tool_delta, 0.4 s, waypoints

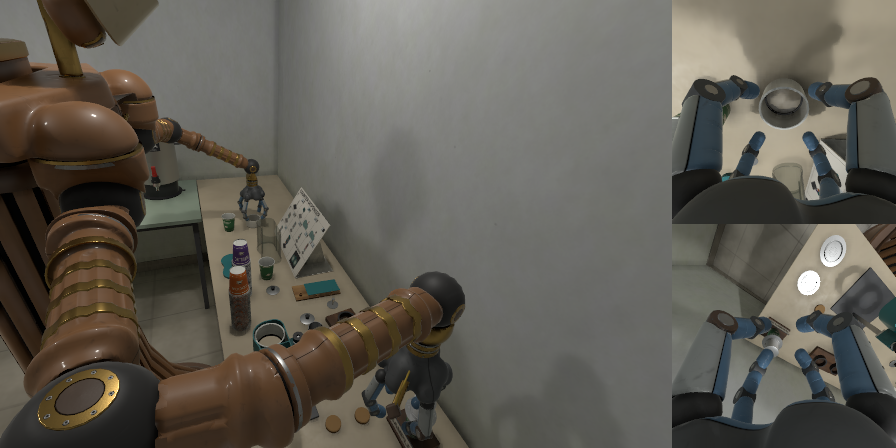R 184 600 352, 0 100 0, -26 0 97, 56, tips 0 -38 179, 37 0 179, 1 38 179, -38 0 179. L -389 877 1565, 0 100 0, 35 0 94, 98, tips 0 59 179, 59 0 179, 0 -58 179, -58 0 179. Base. Camera 948, 5 50 87, 100 -10 0

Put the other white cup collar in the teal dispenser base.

R500500500500500500501t500500500i500500500m500500500r500500500 L500500523499500500501t500500500i500500500m500500500r500500500 B500500500
